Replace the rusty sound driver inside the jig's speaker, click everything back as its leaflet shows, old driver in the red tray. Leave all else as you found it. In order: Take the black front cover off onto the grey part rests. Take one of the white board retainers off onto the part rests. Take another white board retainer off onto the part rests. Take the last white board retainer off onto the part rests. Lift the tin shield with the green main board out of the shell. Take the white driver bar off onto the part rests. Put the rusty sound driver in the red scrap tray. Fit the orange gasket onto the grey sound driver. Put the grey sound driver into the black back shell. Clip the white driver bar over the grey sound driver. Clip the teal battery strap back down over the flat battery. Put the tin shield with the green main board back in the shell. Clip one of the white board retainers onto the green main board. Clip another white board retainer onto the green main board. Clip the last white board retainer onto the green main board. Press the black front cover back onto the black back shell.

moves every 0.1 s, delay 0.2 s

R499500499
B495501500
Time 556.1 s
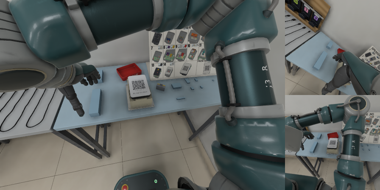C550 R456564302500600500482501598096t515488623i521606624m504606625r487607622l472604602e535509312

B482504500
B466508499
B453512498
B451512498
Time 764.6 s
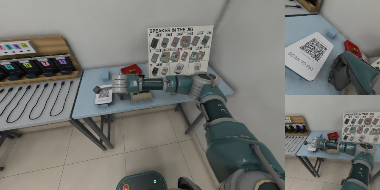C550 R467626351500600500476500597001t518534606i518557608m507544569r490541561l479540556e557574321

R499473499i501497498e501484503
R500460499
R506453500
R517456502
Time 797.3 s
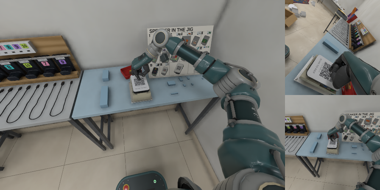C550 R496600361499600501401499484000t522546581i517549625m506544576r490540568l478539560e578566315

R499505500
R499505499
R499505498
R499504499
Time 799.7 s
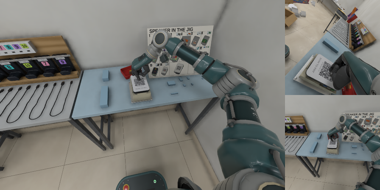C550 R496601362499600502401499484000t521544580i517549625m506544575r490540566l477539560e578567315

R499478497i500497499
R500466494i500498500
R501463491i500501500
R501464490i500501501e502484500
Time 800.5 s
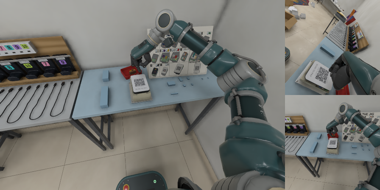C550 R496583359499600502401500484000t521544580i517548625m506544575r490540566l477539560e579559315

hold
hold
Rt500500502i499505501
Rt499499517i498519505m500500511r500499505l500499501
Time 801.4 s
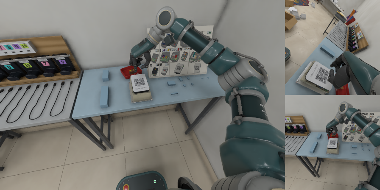C550 R496582358499600501401499484021t518529616i517576629m505553606r489541593l478536576e579558315

Rt500493498m500510499r500518498l499528494
Rr500507499l500509496
Rl500505497
hold
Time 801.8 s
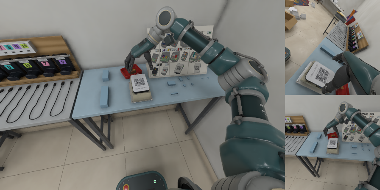C550 R496582358499600501401499484096t516489623i520601626m504605625r487604622l472599605e579558315

hold
hold
hold
hold
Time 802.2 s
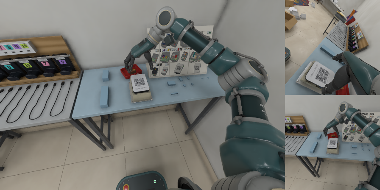C550 R496582358499600501401499484096t515488623i520602625m504606625r487607622l473601604e579558315

hold
hold
hold
hold
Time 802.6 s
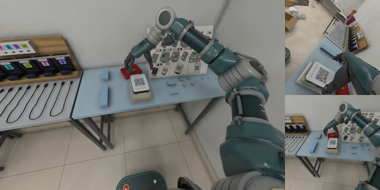C550 R496582358499600501401499484096t515488623i520602625m504606625r487607622l473601604e579558315

hold
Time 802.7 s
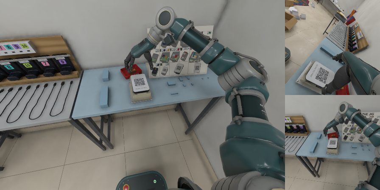C550 R496582358499600501401499484096t515488623i520602625m504606625r487607622l473601604e579558315

hold
hold
hold
hold
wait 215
done
